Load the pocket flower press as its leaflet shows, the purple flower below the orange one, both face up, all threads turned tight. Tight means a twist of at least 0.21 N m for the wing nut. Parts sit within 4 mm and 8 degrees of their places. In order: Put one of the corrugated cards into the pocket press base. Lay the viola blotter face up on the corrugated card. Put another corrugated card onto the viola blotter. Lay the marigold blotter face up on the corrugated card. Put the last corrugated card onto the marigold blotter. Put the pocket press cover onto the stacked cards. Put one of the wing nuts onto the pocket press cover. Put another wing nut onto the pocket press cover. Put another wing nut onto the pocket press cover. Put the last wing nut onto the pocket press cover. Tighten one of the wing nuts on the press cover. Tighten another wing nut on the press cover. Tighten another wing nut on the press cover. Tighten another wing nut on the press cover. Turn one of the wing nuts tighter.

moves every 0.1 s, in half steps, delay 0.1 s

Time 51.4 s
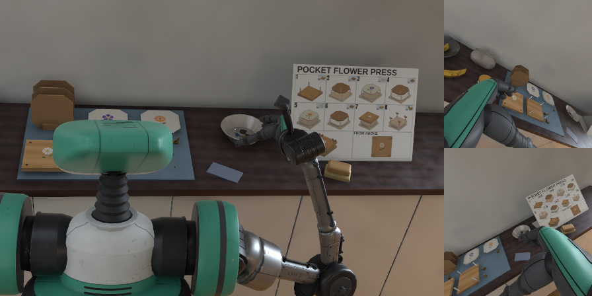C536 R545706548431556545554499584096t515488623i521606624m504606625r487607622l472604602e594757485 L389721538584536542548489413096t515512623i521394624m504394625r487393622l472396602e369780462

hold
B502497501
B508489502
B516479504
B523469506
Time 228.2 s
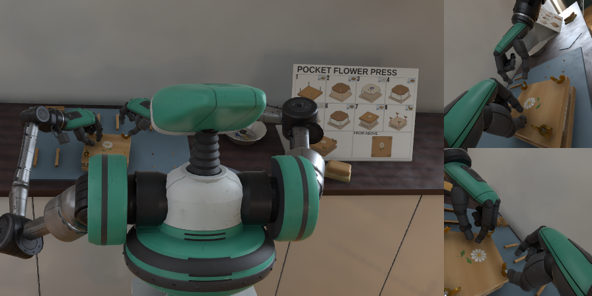C536 R464769629465591524431458558015t515526624i515568625m506544574r490540566l479539559e580720588 L441775616530591528431541440000t515463624i516442626m506457575r490460566l479461560e412776515

R498502501511466491500
R498502499510466492500e478432490
R498502499510464492500 Lt499519503
R499502504512466493500
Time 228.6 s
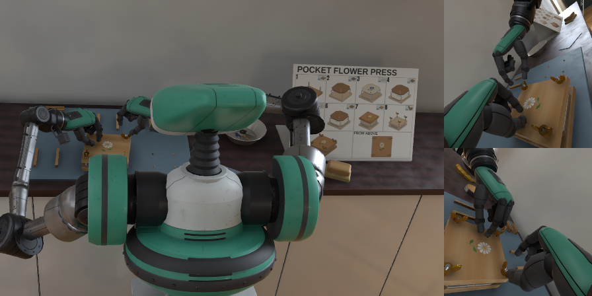C536 R464769628465591523416459535015t515526624i515568625m506544574r490540566l479539559e578710586 L441775616530591528431541440000t515463624i516442626m506457575r490460566l479461560e412776515

R499496510514468494500e418404457
R500498506513468491500e434444467
R502502501511466491500e455476482
R500504500511466491500e472498495
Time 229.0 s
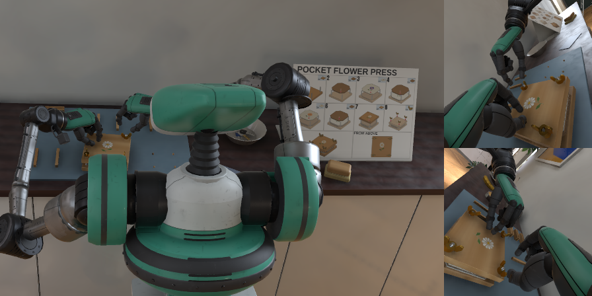C536 R464768629465591524408462508015t515526624i515568625m506544574r490540566l479539559e563691579 L441775616530591528431541440000t515463624i516442626m506457575r490460566l479461560e412776515

R498504501511466491500e482512503
R498504501511466491500e490518508
R498502501513466491500e495520509
R497500503512466493500e495524511
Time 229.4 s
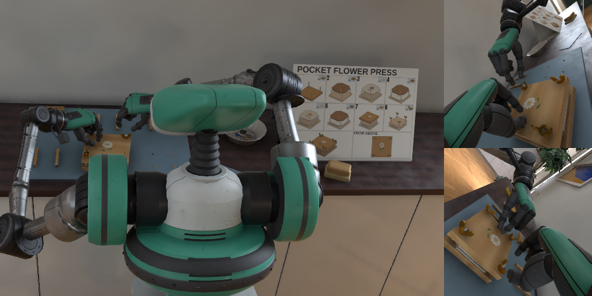C536 R464769629465591523407470478015t515526624i515568625m506544574r490540566l479539559e559694580 L441775616530591528431541440000t515463624i516442626m506457575r490460566l479461560e412776515

R499502504512466493500e492528512
R498504501511466491500e493530511
R498502501511466491500e489530511
R498502501512466493500e489532509 Le503504497
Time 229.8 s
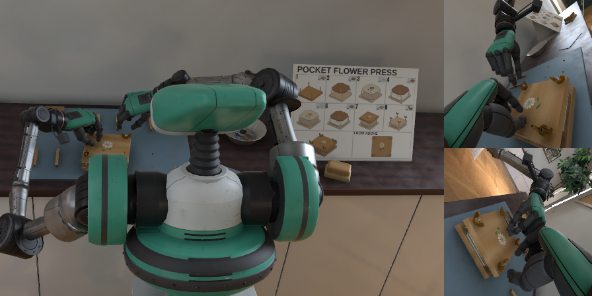C536 R464769629466591522415480452015t515526624i515568625m506544574r490540566l479539559e557700582 L441775616530591528431541440000t515463624i516442626m506457575r490460566l479461560e412777515

R498500501512466493500e485532508
R498500501513466491500e483536508
R498502501513466491500
R499504504511468491500e470536502
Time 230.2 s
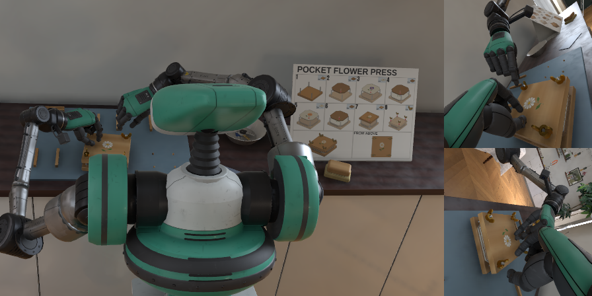C536 R464768629465591523427489433015t515526624i515568625m506544574r490540566l479539559e555705583 L441775616530591528431541440000t515463624i516442626m506457575r490460566l479461560e412776515

R497502503510468492500
R499502502508474494500
R498502501505482495500e478522496 Lt499520503
hold
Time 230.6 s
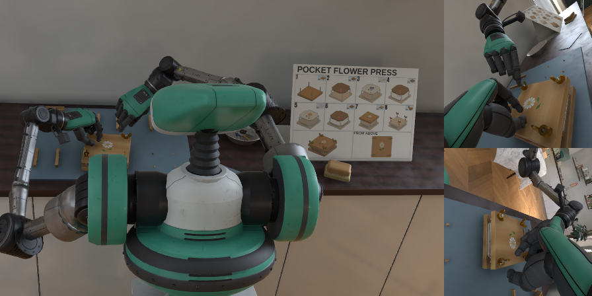C536 R464769629465591522444498417015t515526624i515568625m506544574r490540566l479539559e548711583 L441775616530591528431541440000t515463624i516442626m506457575r490460566l479461560e412776515

hold
hold
R500512500t500502500i500497500
R501522498 Lt500520503
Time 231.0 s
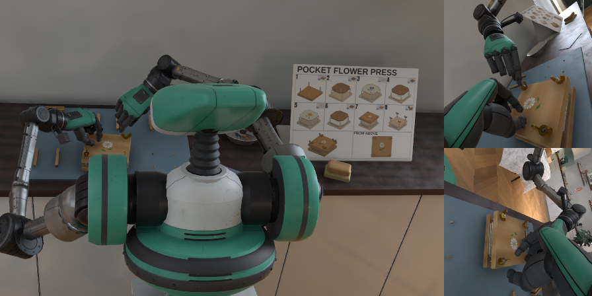C536 R464769629466591522446500416015t515526624i515568625m506544574r490540566l479539559e547713583 L441775616530591528431541440000t515463624i516442626m506457575r490460566l479461560e412776515

R500526500t501511497i501489497m500500498r500501498l500500499e507514504
R499524502t500503500i500497500m500500501r500501500l500500501e507518506
R499522502t500506499i500494499m500499500r500500499l500500499e505516504
R499518502501502498500t499496501i499503501m500500501r500500501l500500501e505512504
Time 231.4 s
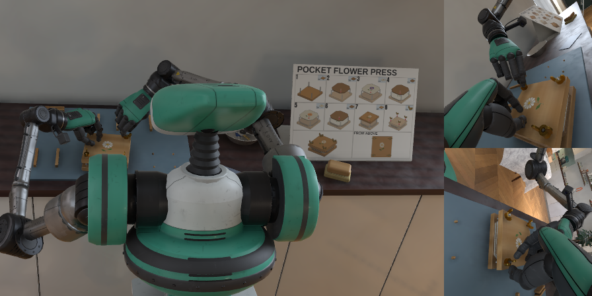C536 R464773628466591522446500416005t516533623i516561624m506544573r490541565l479539559e549716584 L441775616530591528431541440000t515463624i516442626m506457575r490460566l479461560e412776515

R498512499501514498500t499501501i500498501e525498507
R499506498500528500500t500501501i500498501r500500501e544484512 L500520500
R498502499500534500500t500504500
R498502499500536500500t501504499i501496499l500500499
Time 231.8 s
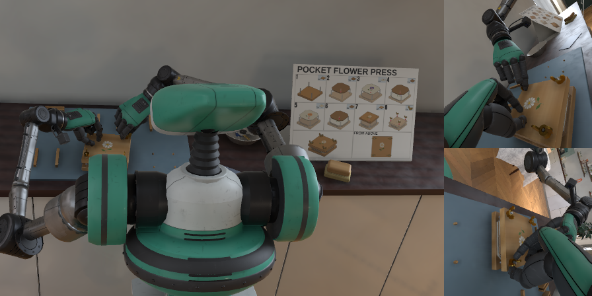C536 R464776628469591526438501422005t515532624i515560626m506544574r490540566l478539560e554715585 L441775616530591528431541440000t515463624i516442626m506457575r490460566l479461560e412776515

R498502499500536500500t502511497i502489496m500500497r500500497l501500497
R498504499500534500500t503516495i503485494
R498504499500534500500t503514495m500500497r500500497l501501497
R499504498500536500500t503515495i502486495m500500497r500500497l501500497e514472495
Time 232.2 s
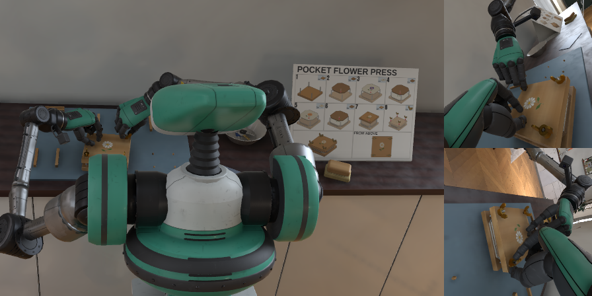C536 R464776628476591533420501441003t514534624i516558625m506544572r490540564l479539557e560708585 L441775616530591528431541440000t515463624i516442626m506457575r490460566l479461560e412776515

R499504498500536500500t504515495i502485494m500500497r500500497l500500498
R499504498498536499500t504517495i502483494m500500497r500500497l500500498e499468489 Lt499520503
R496502499499536498500m500500497r500500497l500500498e492466485
R497502497501536498500t505516495i503484494m500500497l500501498
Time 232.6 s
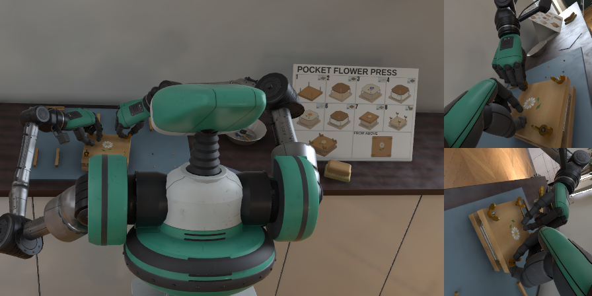C536 R464776628487591538405500467001t514535624i516559625m506544568r490540560l479540554e560700583 L441775616530591528431541440000t515464624i516442626m506457575r490460566l479461560e412776515

R497506497501534498500t504513495i502485494m500500497r500501498l500501498e470454473
R497506497499532498500t504510497i502488496m500500497
R498506499498522499500t505508498i502490497r500501498l500501499
R500504500m500501498r499501499l500501499
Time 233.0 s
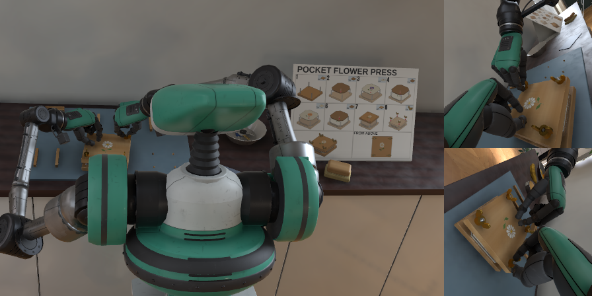C536 R463776628495591541401500488000t510536623i516557625m507544564r490541558l479541552e555693579 L441775616530591528431541440000t515463624i516442626m506457575r490460566l479461560e412776515

R502504501501502498500t505507498i501492497r499501499
Rt505506498i501493497r500501499 Lt499519503
Rt505505499i501494498r500502499
Ri501493498m500500501r500501500
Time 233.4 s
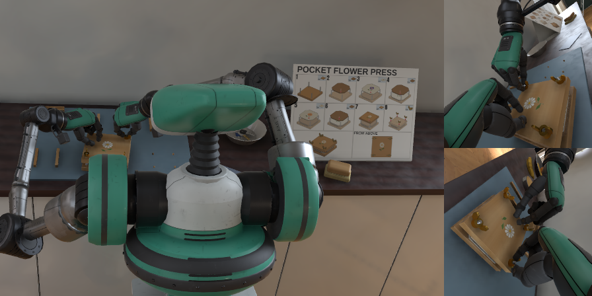C536 R464775628496591541400499492000t511536623i516558625m507545563r490542556l478542551e554691577 L441775616530591528431541440000t515463624i516442626m506457575r490460566l479461560e412776515

Rt504509498i501489497e508510508
R498506499i501489496e522524518
R500506500e524526519
R500506500t504507498i501492497m500500499e523532521
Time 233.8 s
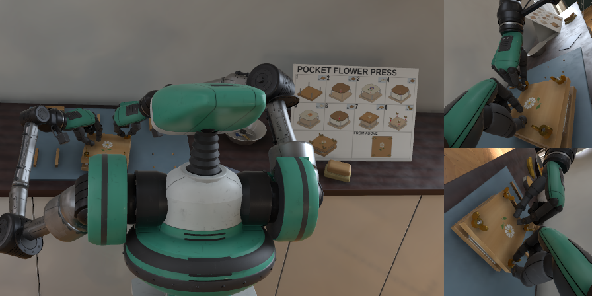C536 R464775628497591541400500493000t511536624i516557625m507545563r490543556l478542551e557695580 L441775616530591528431541440000t515464624i516442626m506457575r490460566l479461560e412776515

Rt504506499i501493498e525536521
Rt504505499e527544522 Le504506495
R498506499m500500501e527552522
R498506499t505505499i501494498r500500501l500500501e525558521 L501520502
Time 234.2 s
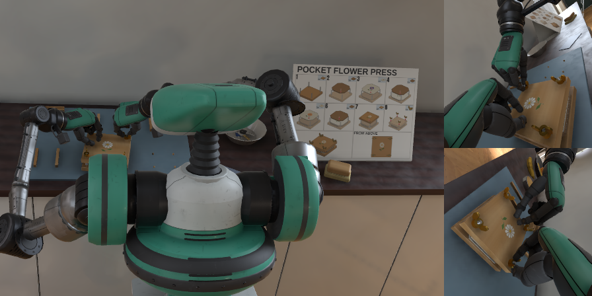C536 R464775628497591541400500493000t511536624i516557625m507545563r490543556l478542551e563704584 L441775616530591528431541440000t515464624i516442626m506457575r490460566l479461560e412776515

Rt505504499i501496499m500499502e524562519
R498506499499498498500t504503499m500499503r500499502l501499502e521568516
Ri500497499r500499502l501499502e515574512
R500506500500502500500m500500503r500499502l501499502e514572508 L500518500
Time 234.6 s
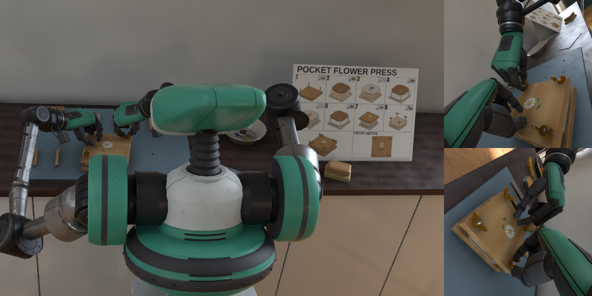C536 R463775628497591541400500492001t511535624i516557625m507544565r490542558l478541552e567714587 L441775616530591528431541440000t515464624i516442626m506457575r490460566l479461560e412776516

R498506499500514500500t505505499i501496499e505546504 L500520500t499518503
R495506496499524498500t505507498i501494498m499500500e494562500
R489504495501528498500i501493498m500500498r500501499l500501499e480622490
R492504498500530500500t505508498m500500497r500501498l500501498e468650475
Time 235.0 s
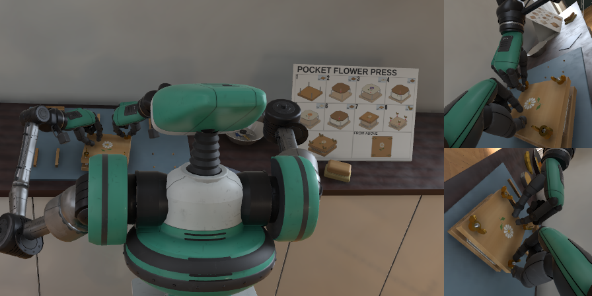C536 R463775628500591541400500501001t511535624i516557625m506544567r490541560l479540554e568727588 L441775616530591528431541440000t515464624i516442626m506457575r490460566l479461560e412776515

R496504501500534500500t506508499e451636460 Lt499517503
R496504501501536498500e437612450
R495504503501536498500e428592443
R497504503499536498500t505509498e425572440
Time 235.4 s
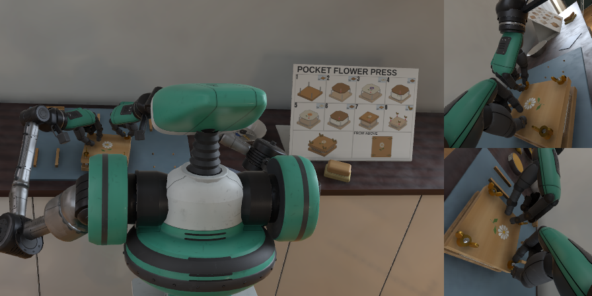C536 R463775628509591540403499524001t510533624i516554625m507544565r490542558l478541552e559755581 L441775616530591528431541440000t515464624i516442626m506457575r490460566l479461560e412776515

R499506502499530496500t505507498i500498499m500500501l500500501e438546452
R499506502499518496500t505506499i500499500m500500502r500500501
Rt505504499i500499500m500500503r500499502l501499502
Ri500499500m500500503r500499503l501499502 Lt500517503
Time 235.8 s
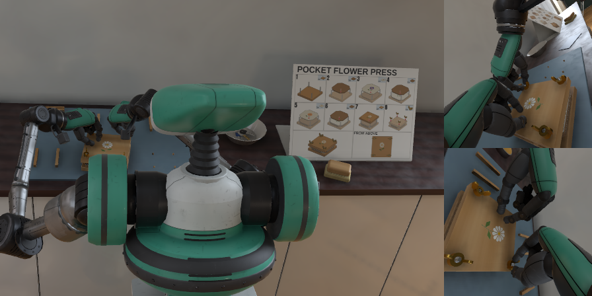C536 R463775628517591537410500543000t510534624i517555625m507544566r490542558l478541553e548765572 L441775615530591528431541440000t515464624i516442626m506457575r490460566l479461560e412776515

Rt505503500i499500500l500499502
R499506502500494500500i500501500m500500502r500500502l500500502
R503506503500480500500t505500500i500504500m500500502r500500502l500500502e522498510
R506504502500470500500t504498500i499506500m500499504r500498503l501499503e536490520
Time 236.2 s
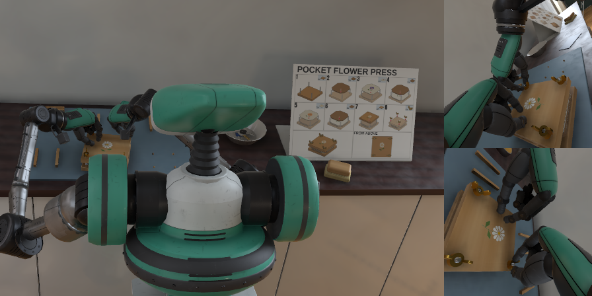C536 R463775628517591537409500542000t511534624i516555625m507544569r490541561l478540555e548765572 L441775616530591528431541440000t515464624i516442626m506457575r490460566l479461560e412776515

R504502501500466500500t503492500i499510500m500499504r500498503e537484525
R501496502498470499500t502495500i499506500r500499503l500499502
R501486504t501493500i499508500m500500502l500500502e511484513
R499480502l500500501
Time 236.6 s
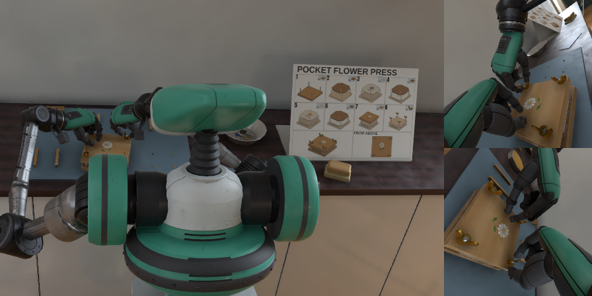C536 R464775628508591540402500519011t515529624i515564625m507543574r490539565l479539559e555762577 L441775616530591528431541440000t515464625i516442626m506457575r490460566l479461560e412776515

R499474502t500497500 Lt499516502
R498476501e501478511
hold
hold
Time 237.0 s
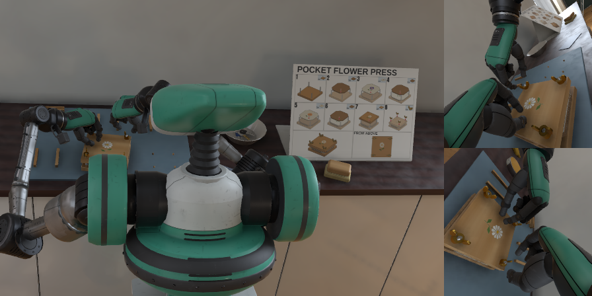C536 R464770628508591540402500519016t515525624i515569625m507543574r490540566l479539560e555759578 L441775616530591528431541440000t515464624i516442626m506457575r490460566l479461560e412776515

hold
hold
R499496502496502501500 L501508502
R500494500489506503500 L501496502t500516503
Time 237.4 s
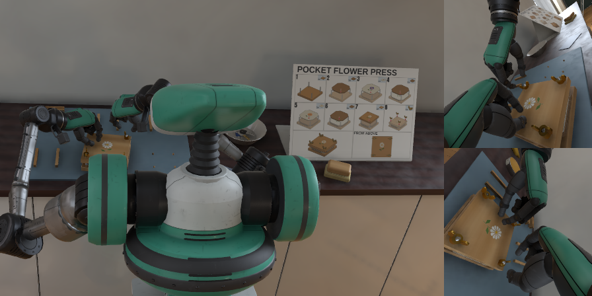C536 R464769628508591540402500519016t515525624i515569625m507543574r490540566l479539560e555758579 L441775616530591528431541440000t515464624i516442626m506457575r490460566l479461560e412776515

R499496502482510505500e498486506 L500478500
R499498502478514506500e501480511 L499464498498498499500t500511502
R501498502473516507500 L498464499501488498500t500499500
R503500505471518509500 L498478499500478500500t500489498
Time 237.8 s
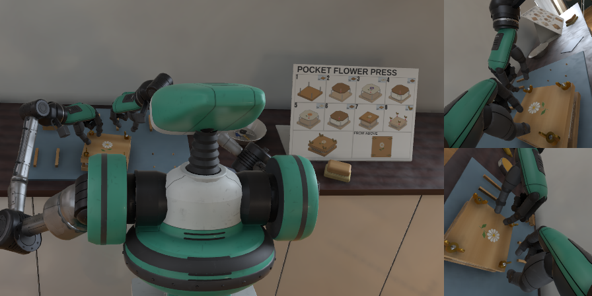C536 R464769628506597523404499529016t515525624i515569625m507543574r490540566l479539560e554755580 L441769616530591528434541437013t515478627i516442626m506457575r490460566l479461560e411775517

R503500505472518511500e482506491 L496496499502472501500t500487498
R501502502475516510500e474518482 L496510499502472501500
R501504502479512507500e472518482 L496522499500478500500
R501504502484510504500e477514485 L498526499500484500500
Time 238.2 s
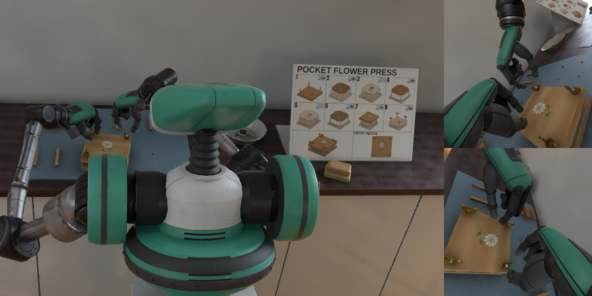C536 R464769628501600505408499539016t515525624i515569625m507543574r490540566l479539560e551756578 L440769616524591533445541427001t515466625i516442626m506457575r490460566l479461560e411776512

L500528500
L500528500
L500522500
L501516498
